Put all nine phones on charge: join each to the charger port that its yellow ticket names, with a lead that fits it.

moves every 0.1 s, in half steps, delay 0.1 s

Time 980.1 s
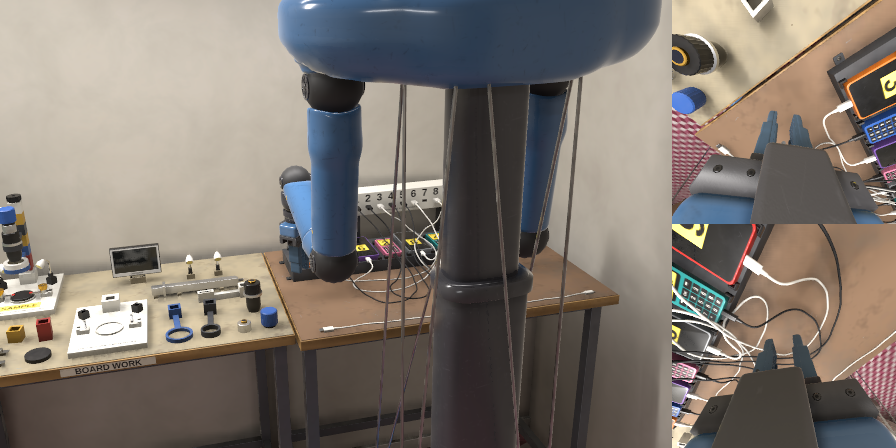C520 R588679685500600500585500447026e606641610 L476679658501600500552499585021e501641584

B498459501
L506498503 B498454500
R503500501 B498449500
B498447501
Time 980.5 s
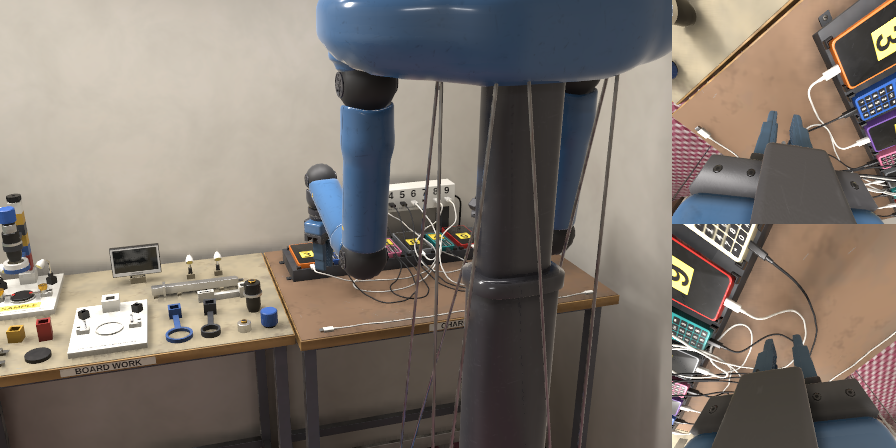C520 R607679689500600500585500448026e626641614 L495679662500600500552500585021e520641588

B497445502
B497446501
B498448501
B498452501
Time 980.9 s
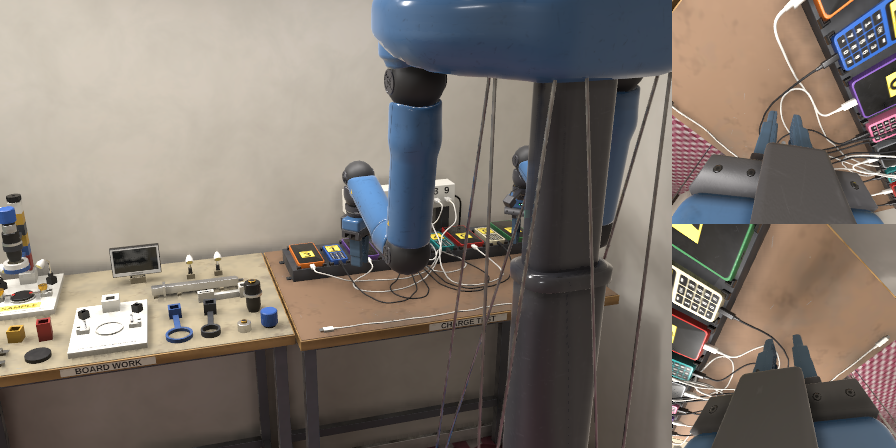C520 R630679693500600500585500448026e649641618 L519679666500600500552500586021e544641592

B498458501
B498465500
B499473500
B500482500
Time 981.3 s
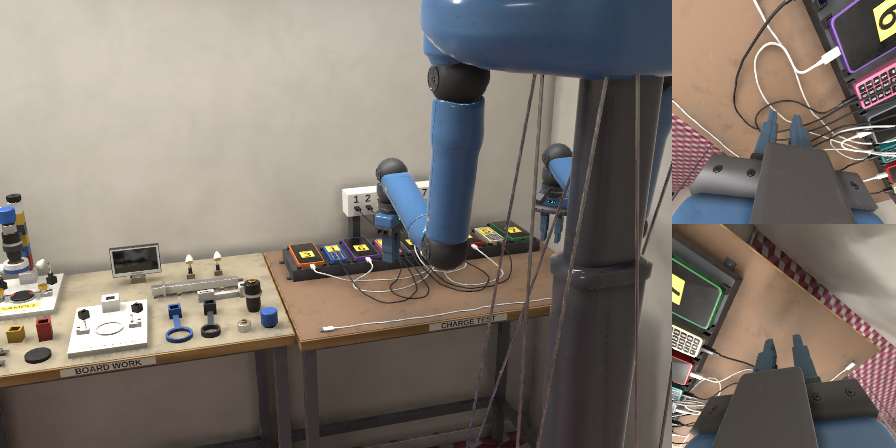C520 R648679697500600500585500448026e665641622 L536679669500600500552500586021e559641596

B500492500
hold
hold
hold
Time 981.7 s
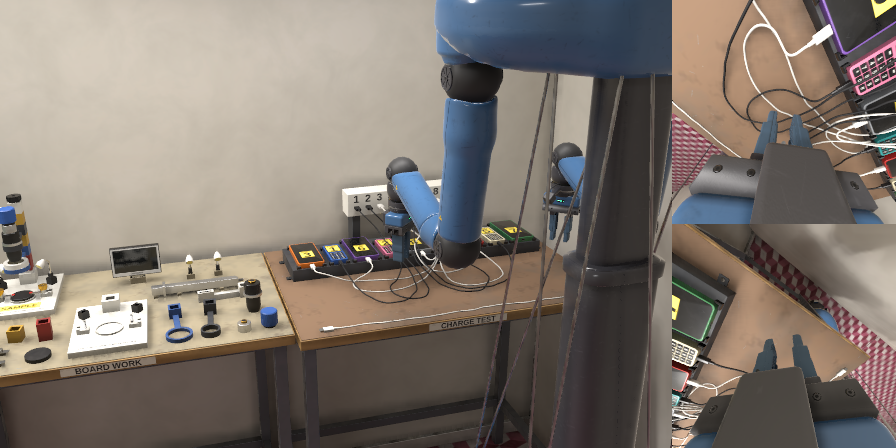C520 R651679698500600500585500448026e667641622 L539679670500600500552500586021e561641596

hold
hold
R506500478500512500495 L485498479500492500505 B500500500
R509498455500524500500 L463498452500482500500
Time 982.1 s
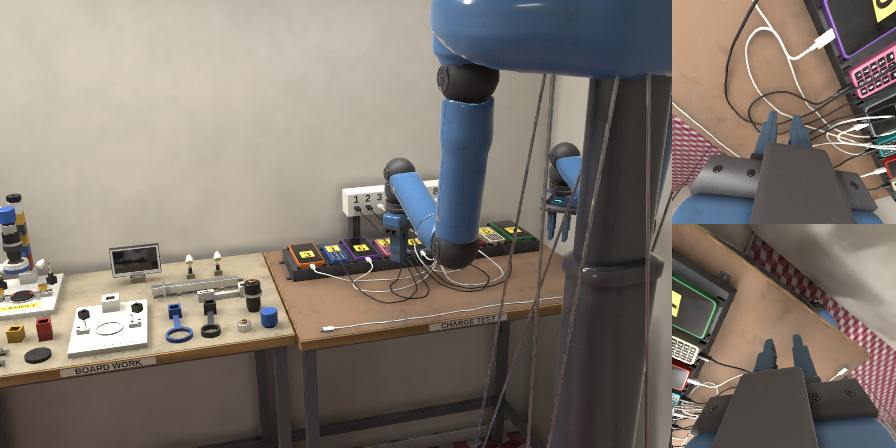C520 R650679697500600500585500447026e667641620 L538679670500600500551500586021e561641595

R508496442500528500500 L448498431500474500500
R507496440500530500500 L440498422500470500500
R509500441500530500500 L440500422500470500500
R510502443500530500500 L441500423498470501500
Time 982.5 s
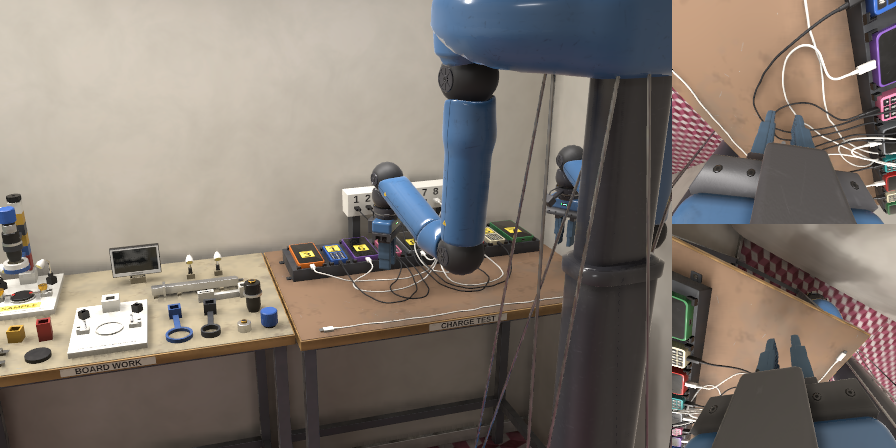C520 R652678685500600500571500430021e670641608 L526678655501600501533499594026e565641587

R510502443500530500500 L441498423498470501500
R510500443500530500500 L441500423498470501500
R509500444500530500500 L440502422498470501500
R508502442498530501500 L437502421498470501500
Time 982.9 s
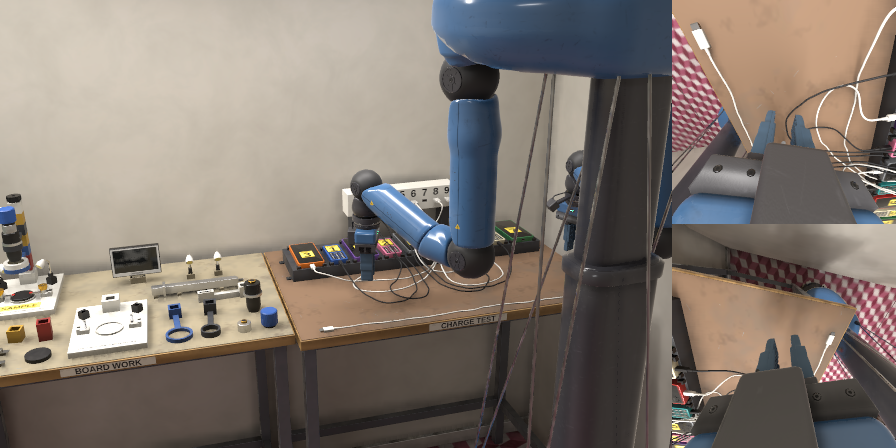C520 R654679672500600501553501415021e673639595 L514679638501600501511499599026e569641584

R509504441498530501500 L437502421498470501500
R510504443500530500500 L438504423498470501500
R509506444500528500500 L440508426498472501500
R510510446500526500500 L446510432498474501500
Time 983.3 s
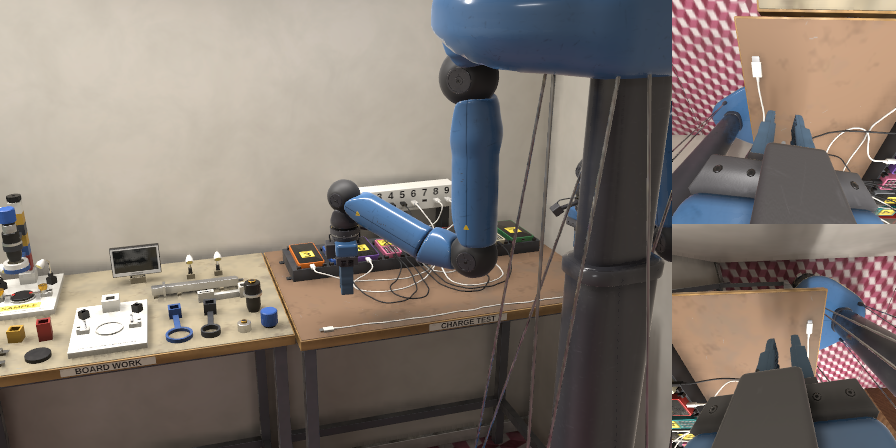C520 R656679660500600500533501405021e677635582 L500679621501600501488499599026e568641586

R508516454499518498500 L456514445498484501500
R505518465 L468516461498494501500
R503512482 L483512480
hold
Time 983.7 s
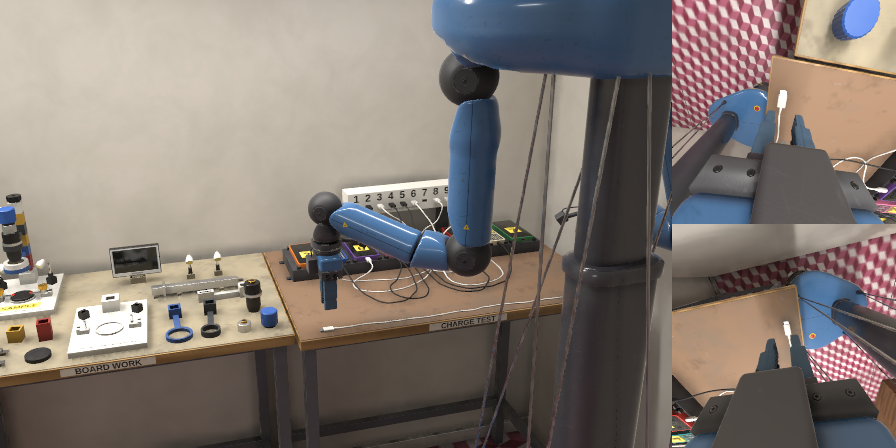C520 R657683650500600500522500403021e681631574 L492682610501600500478500598026e566641588

hold
R500500500
R497504499 L501502502
R489522497 L509522504499498503500
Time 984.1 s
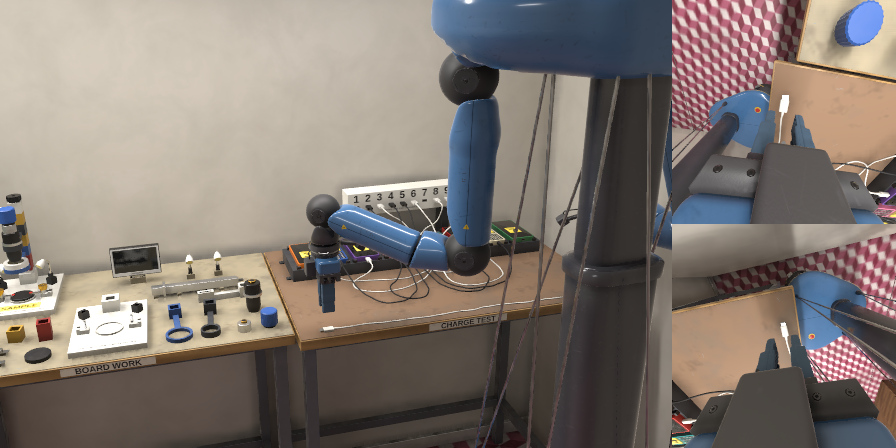C520 R657683650500600500522500403021e681631574 L491683610500600500478500598026e566641588

R481540495501500502500 L515542505
R486546496 L512546505500498500500
R495542499 L505542501
R498534501 L500534500
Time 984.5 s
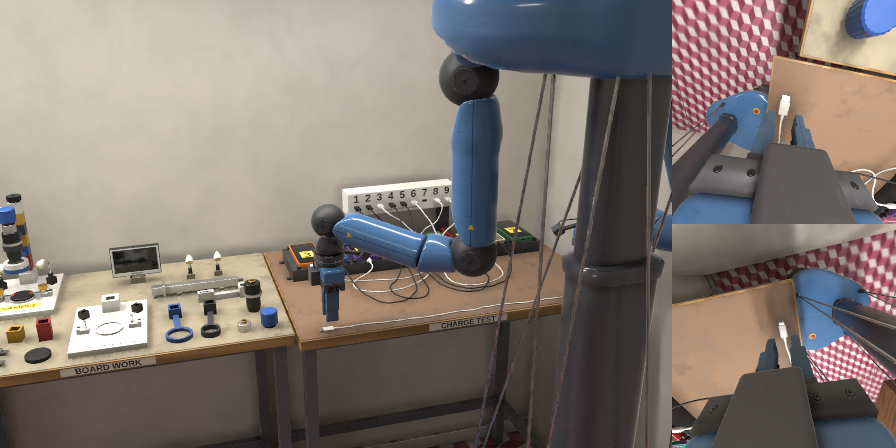C520 R655691650500600500523500403021e683631575 L494691611500600500477500597026e569641586

R500526500 L500526500
R500518500 L500520500
R500512500 L500514500
R500508500
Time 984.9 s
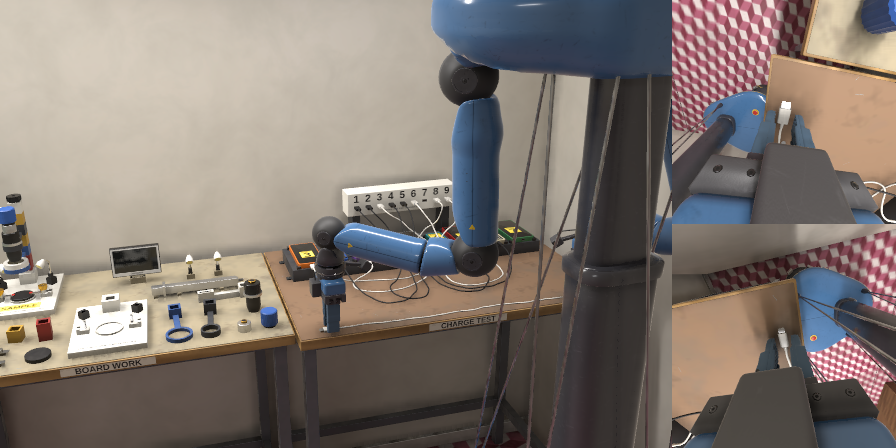C520 R654697650500600500522500403021e683631575 L494697611500600500477500597026e570641586

hold
hold
R500500500500500500479 L500500500500500500474
hold
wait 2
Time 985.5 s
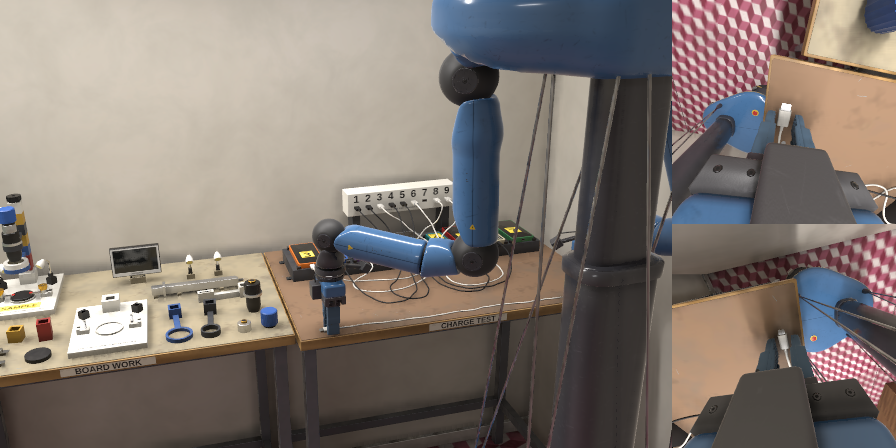C520 R654697650500600500522500403021e683631575 L494697611500600500477500597026e570641586

hold
hold
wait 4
R499476505500496500500 L507470512500504500500
R495452512500492500500 L516442528500510500500
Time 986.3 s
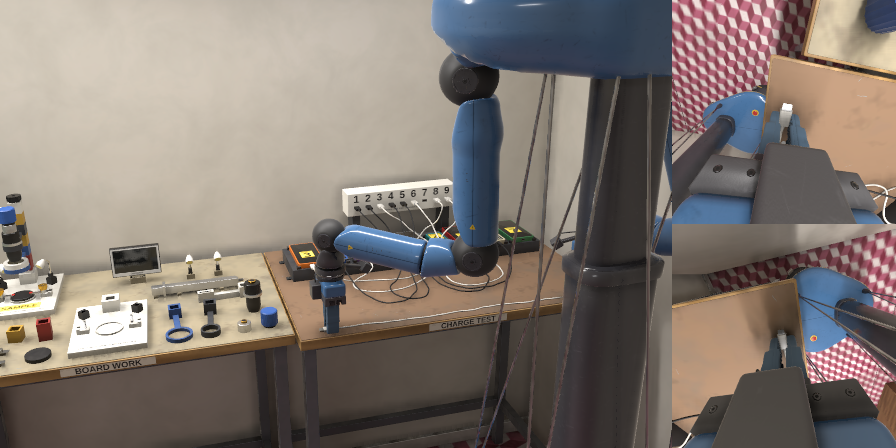C520 R654697650500600500523500403011e683631575 L494697611500600500477500597015e570641586

R493450520500482500500 L532438551500518500500
R492458526500472500500 L546446570500528500500
R490466534499466498500 L553458582500534500500
R488470539499466498500 L557470589501534497500
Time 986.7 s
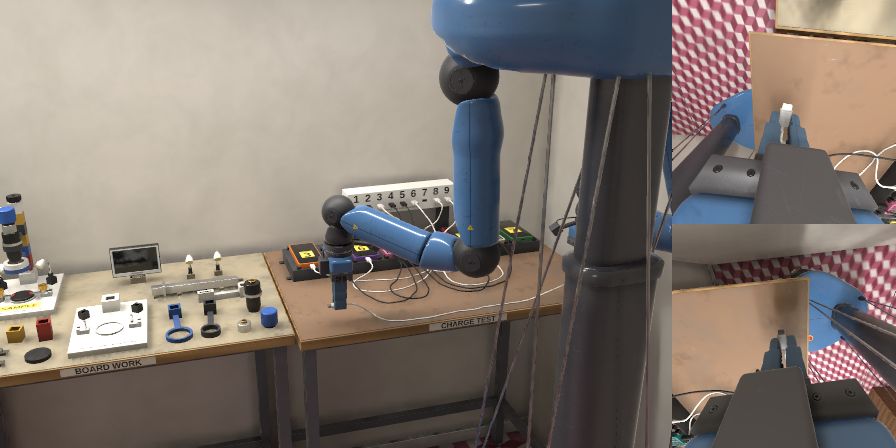C520 R653686655500600501538501408011e681634581 L502684624499600499494501600015e570641584

R487476540500466500500 L558478591501532497500
R486480543500466500500 L558482591502534499500
R484484544500468500500 L558486591502534499500
R485486546500468500500 L559490593502534499500
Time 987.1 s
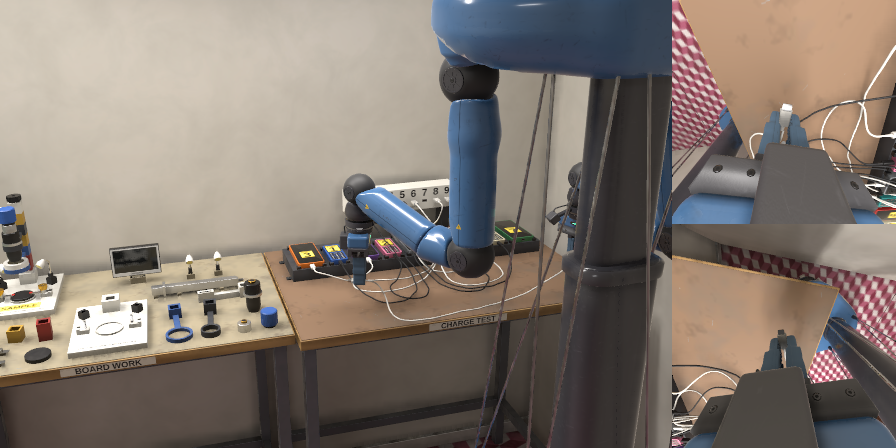C520 R650681664500600500561500421011e677638591 L515679643499600499519501598015e565641586

R485488546500466500500 L559492593501534497500
R484490547500466500500 L559490593501532497500
R484492547500468500500 L559490593502532499500
R485494546500468500500 L561490592502534499500
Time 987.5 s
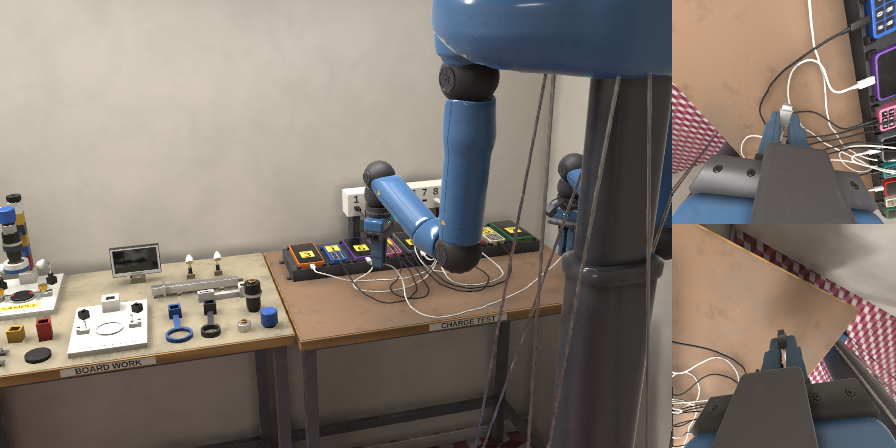C520 R646679674500600500579500439011e672641603 L528677663499600500543501590015e560641596

R485494546500466500500 L560488590500534500500
R484496547500466500500 L562486589500534500500
R484498547500468500500 L563486591501534497500
R486498548500468500500 L565484590501534497500
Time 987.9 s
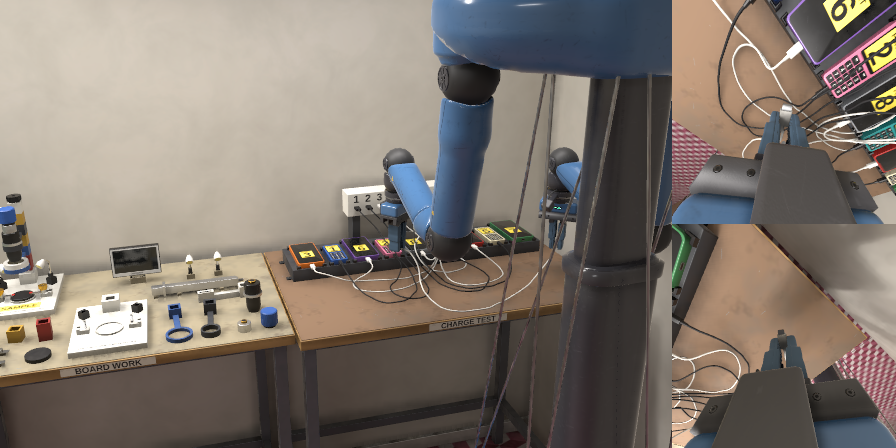C520 R643678684500600500592500461011e669641613 L541674682499600500564501577015e559639610

R486500548500466500500 L565480587502534499500
R485502546500466500500 L568476583502534499500
R485506546500466500500 L568472580500532500500
R485508546501468502500 L566468580500532500500
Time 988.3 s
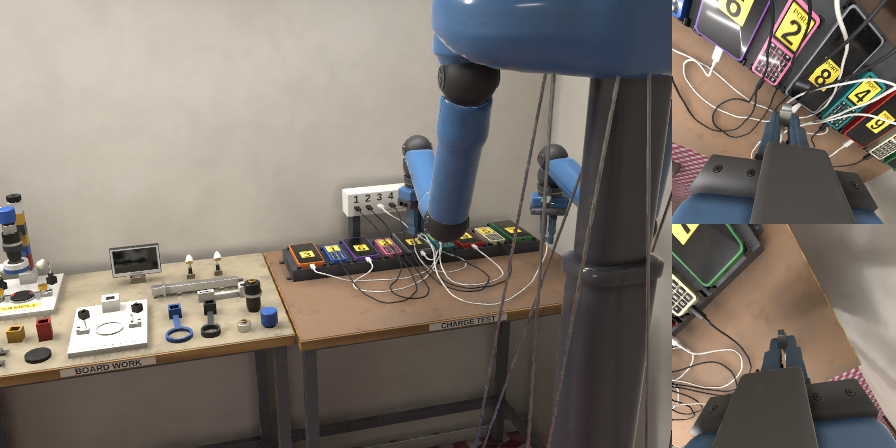C520 R640679695500600500599499485011e665641624 L556670701500600500582500558015e562633627

R485512546501468502500 L555472586502534499500
R485514546500466500500 L542478594502534499500
R486518543502466499500 L523488598502532499500
R488524539502470499500 L506494596502528499500
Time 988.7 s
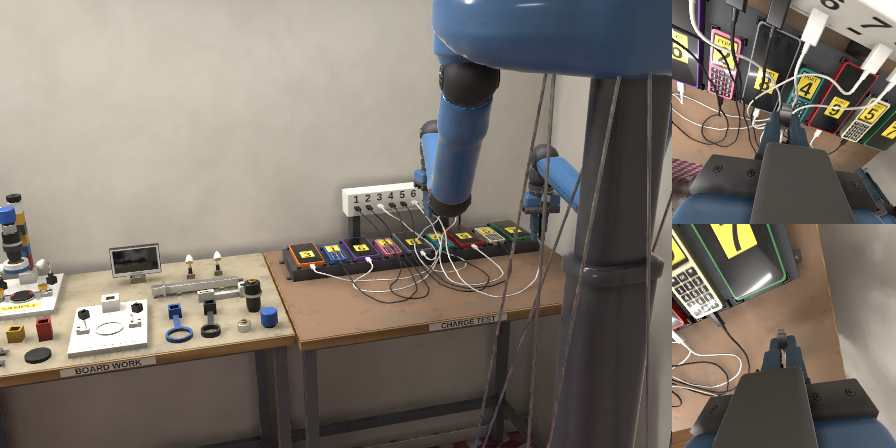C520 R637682705500600500599500511011e662640632 L567664721499600500594501535015e565622645

R490530534500480500500 L497500581502520499500
R491528528501490502500 L492502561502510499500
R496518516 L491502531
hold
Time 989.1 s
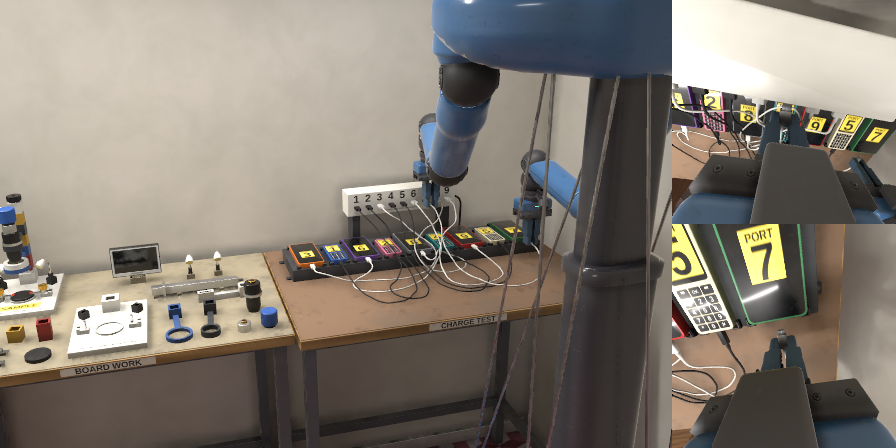C520 R635688712500600500597500524011e660638637 L567665737500600500597500523015e565610657

L499498498
hold
hold
R497498506499502498500 L498502504498500501500
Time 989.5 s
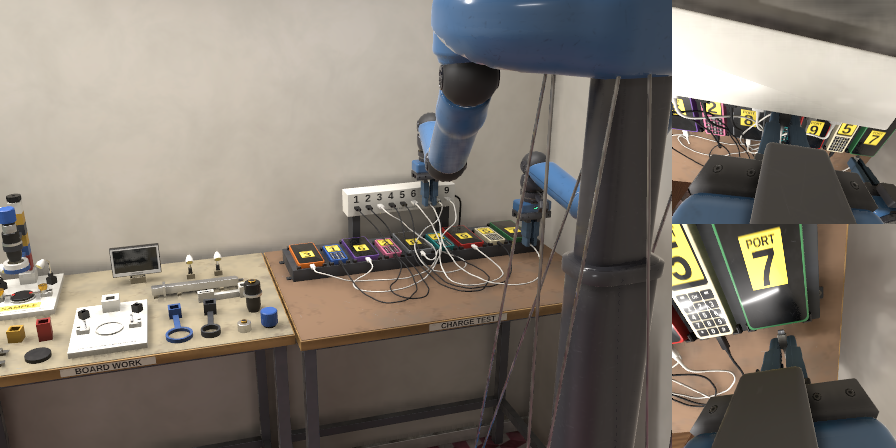C520 R635688712500600500597500524011e661638637 L567664737500600501597500523015e565610657

R494498510 L497502506
R495498512 L495500512
R496500514 L495498515
R496500514 L496496516
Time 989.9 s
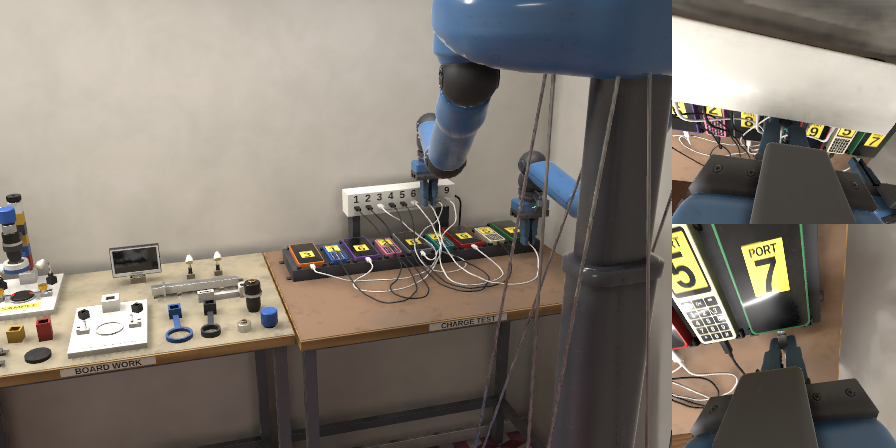C520 R634688714501600500597499523011e659637640 L566665739500600500597500523015e565607659

R496500516 L495500519
R494500522503500501500 L495500526504500500500
R493500527 L492500530505500501500
R492500533505500501500 L491500536
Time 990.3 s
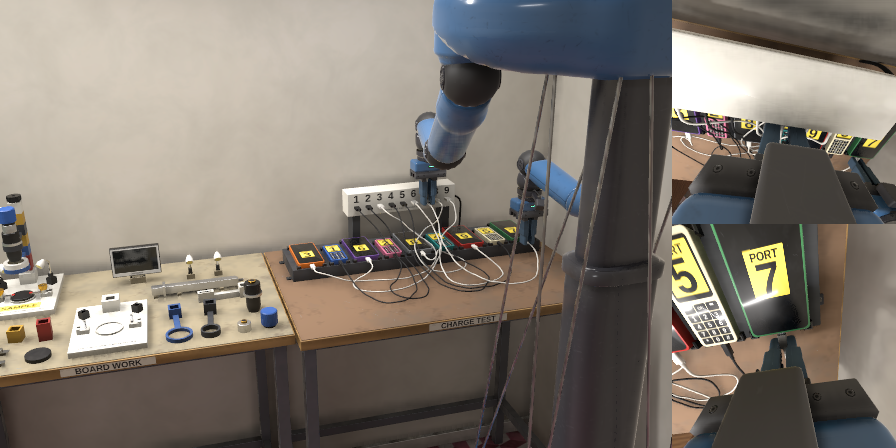C520 R634688715501600499597499523011e659637642 L566665740500600499597500523015e564603662

R489500537 L492500537507500500500
L493500535
R491500531
R491500531506500503500
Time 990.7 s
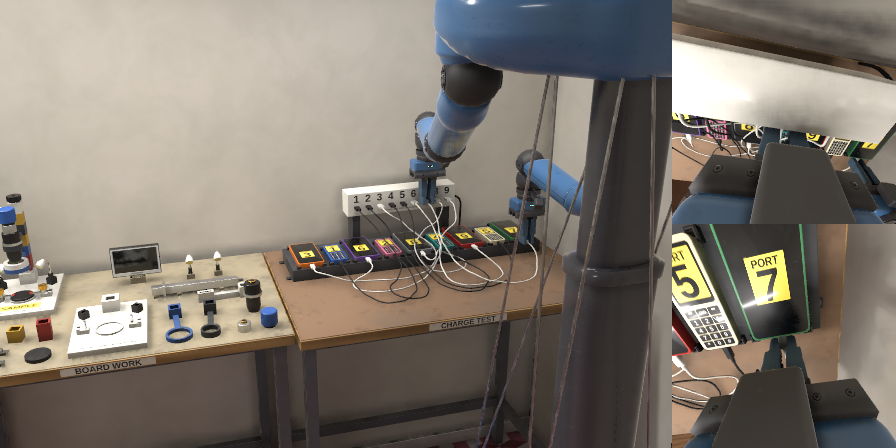C520 R634688716501600498597499523011e658636643 L566665741500600498597500523015e564601664

hold
R492500530 L492500533
R493500523 L495500526
R495500515505500501500 L496500516507500500500
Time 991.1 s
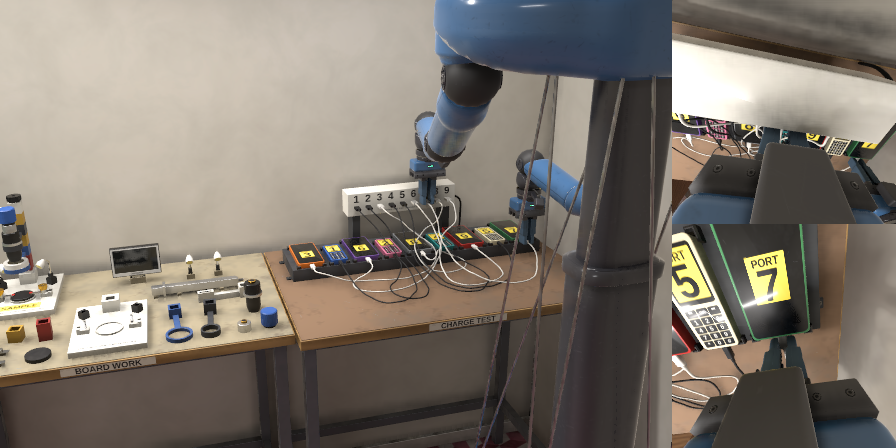C520 R634688716501600499597499523011e659636643 L566665741500600498597500523015e564602664

R497500506 L496500509505500501500
R498500501503500501500 L499500503503500501500
R499500498 L500500500
R500500496 L501500497
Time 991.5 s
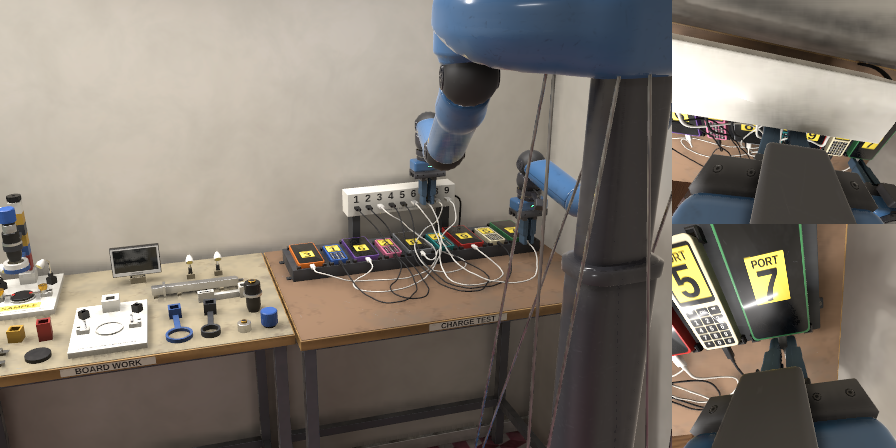C520 R634688716501600500597499523011e659637641 L566665741500600499597500523015e564605661

hold
hold
hold
hold
R500500496497500499510 L500498496498500501511
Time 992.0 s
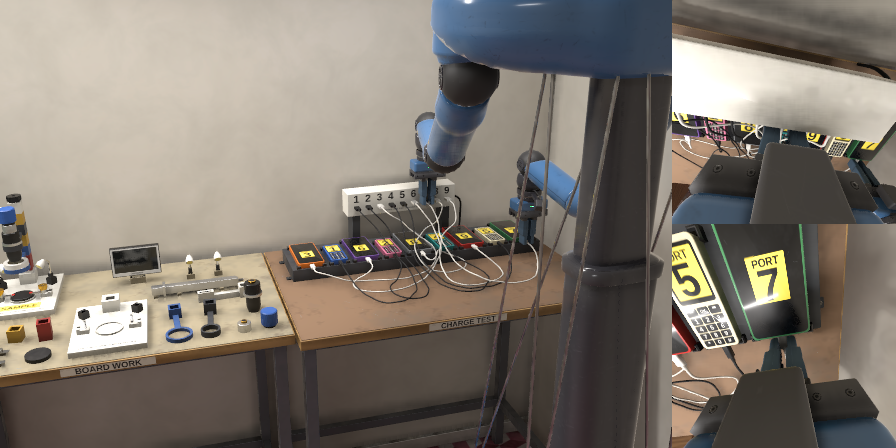C520 R634688716501600501597499523011e659637640 L566665741500600500597500523015e564606660

hold
R501500495
hold
hold
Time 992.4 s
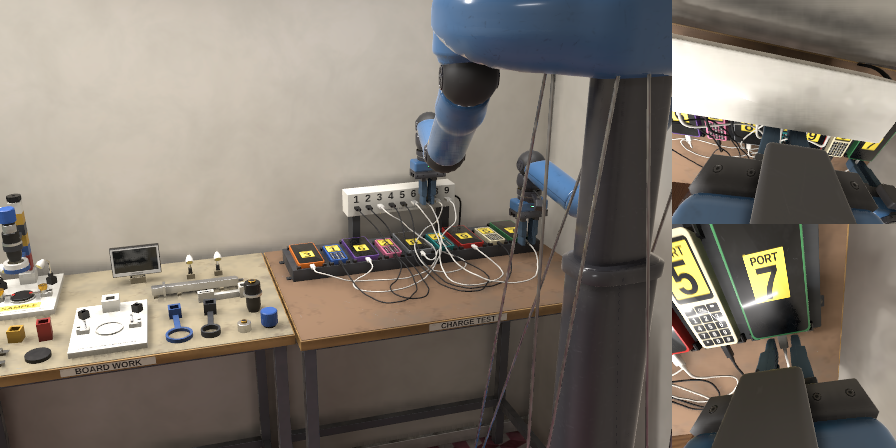C520 R634688715501600499597499523021e659637640 L566665741499600500597501523015e565606661

hold
hold
hold
hold
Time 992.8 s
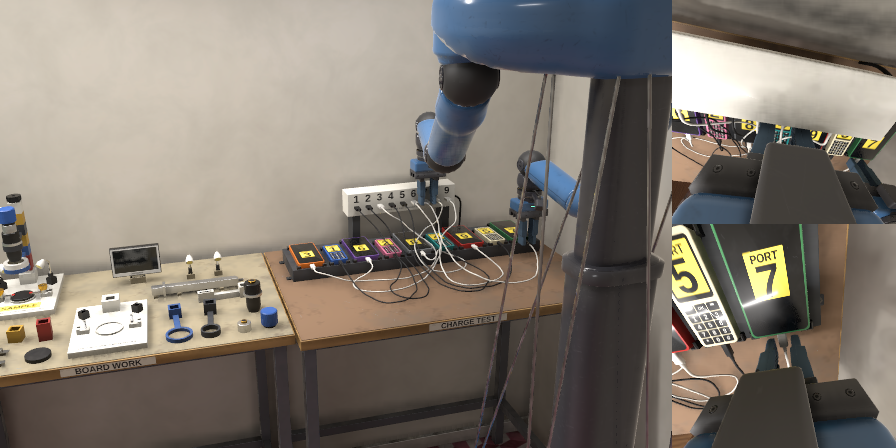C520 R634688715501600499597499523021e659637640 L566665740499600500597501523026e565606660

hold
R500490500 L504476486
R501478497 L508454467
R501470495 L515466435
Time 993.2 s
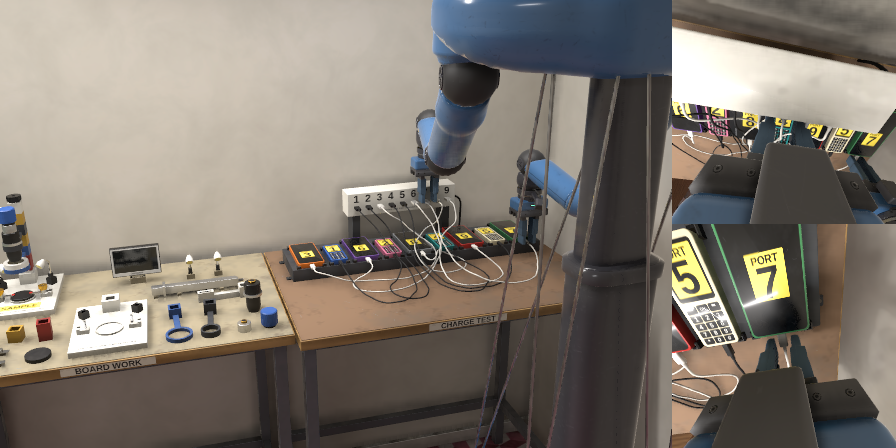C520 R634686715501600499597499523021e659637640 L566660737499600500597501523026e565610658

R501468495 L518494408
R500468488 L504516397499500498500
R500470481 L483526401
R502480471 L455534415
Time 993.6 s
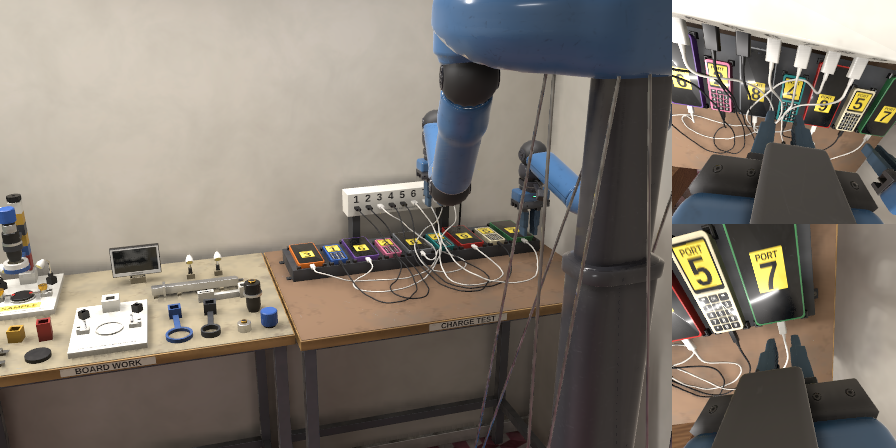C520 R634679713501600500597499523021e659638639 L567661717500600500597500523026e565625640

R501488462500500500500 L434538428
R499492459 L424534434
R501494458 L422528430
R502498460501500502500 L425522428
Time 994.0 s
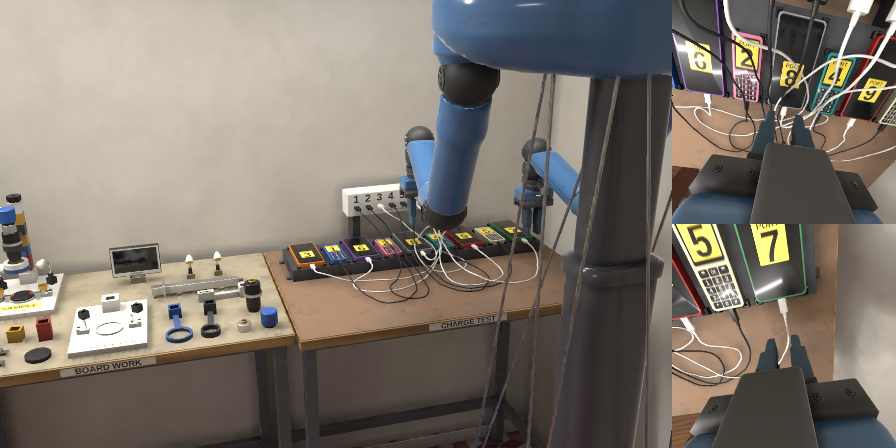C520 R634677704501600500597499523021e661640632 L551668702501600500597499523026e559633626

R501498458 L427520424
R502498457 L426516423
R502500457 L426514423
R501500458 L429514423
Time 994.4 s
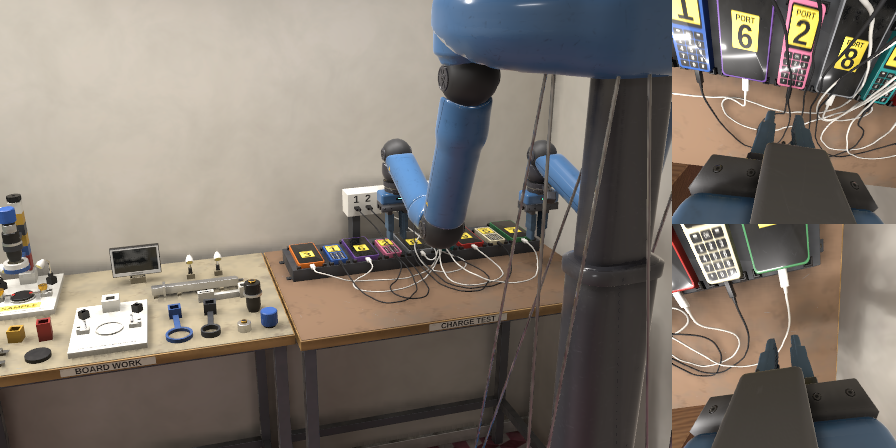C520 R634677695500600500597500523021e664641624 L534672685501600500597499523026e556638612

R500500461 L431514422
R503502461 L430512421
R501502462 L430510421
R500500465 L430510421
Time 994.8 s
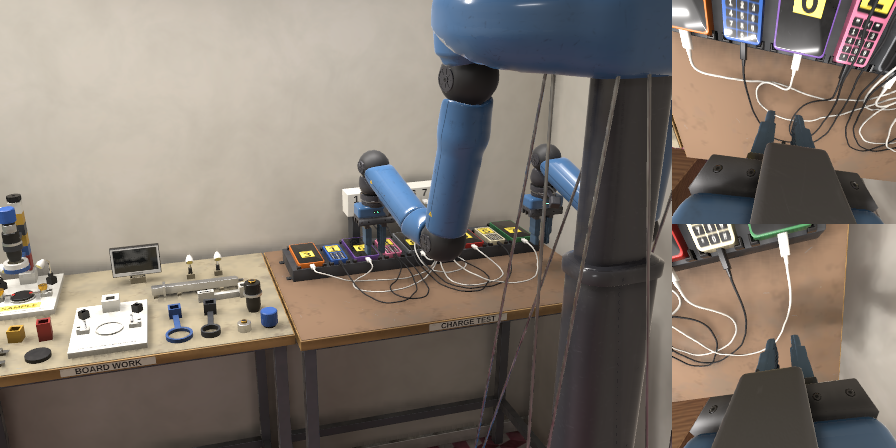C520 R635677686500600500597500523021e667641617 L519675668501600500597499523026e556640602

R501500469 L430510421501500502500
R501502474 L432510424
R500502477 L437508428
R501500478 L448506440
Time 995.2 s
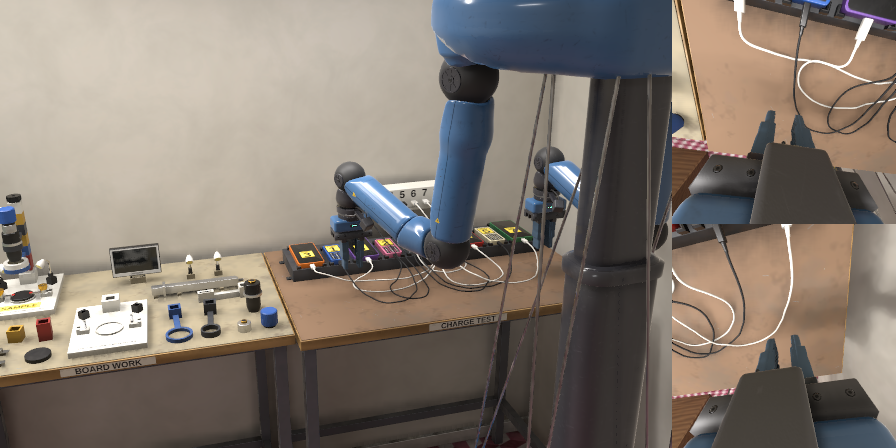C520 R635677680500600500597500523021e670641612 L504677651501600501597499523026e557641595

R501500483 L462506455
L479504475
hold
R500500500
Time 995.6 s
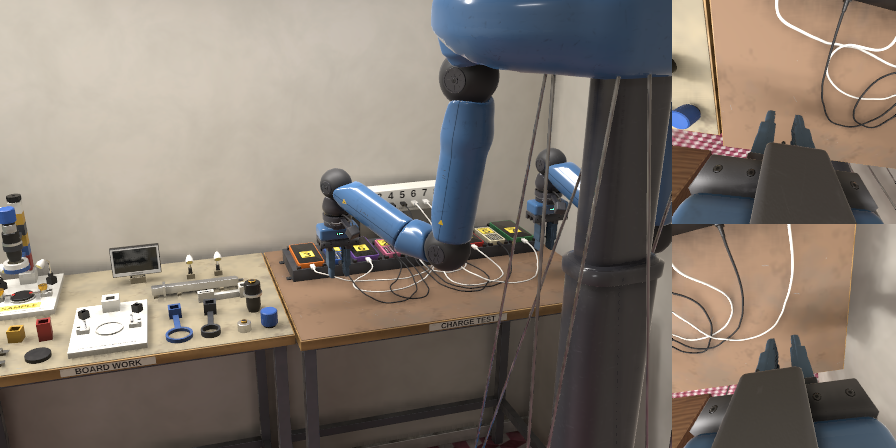C520 R635677678500600500597500523021e671641610 L499678645500600501597500523026e557641594

hold
hold
hold
hold
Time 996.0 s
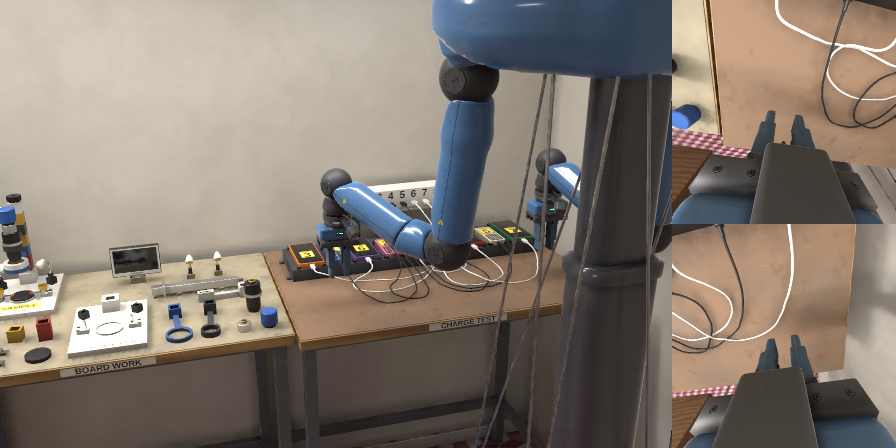C520 R635677678500600500597500523021e671641610 L499678645500600500597500523026e557641594

hold
hold
hold
hold
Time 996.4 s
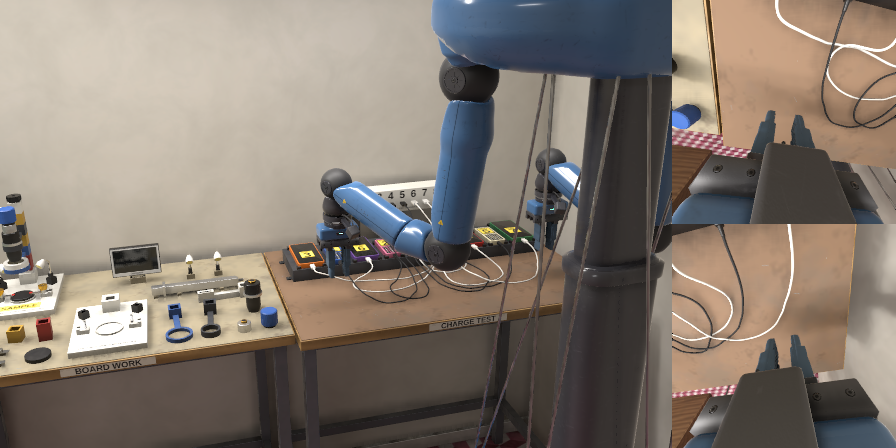C520 R635677678500600500597500523021e671641610 L499678645500600500597500523026e557641594

hold
hold
hold
hold
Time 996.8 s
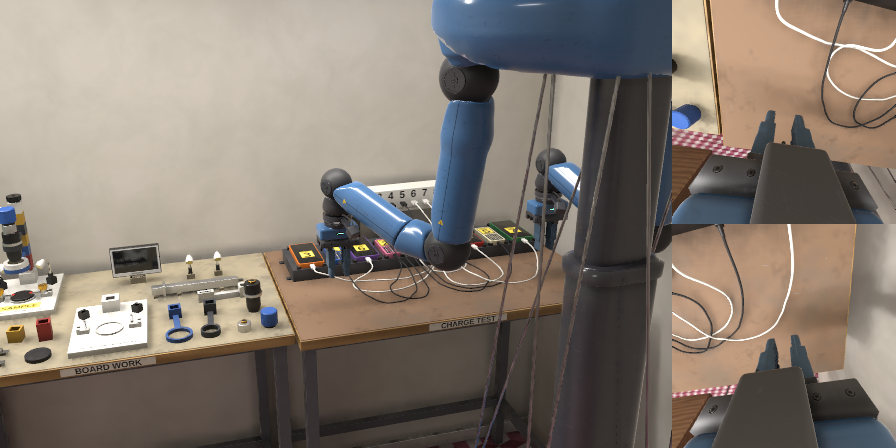C520 R635677678500600500597500523021e671641610 L499678645500600500597500523026e557641594

done
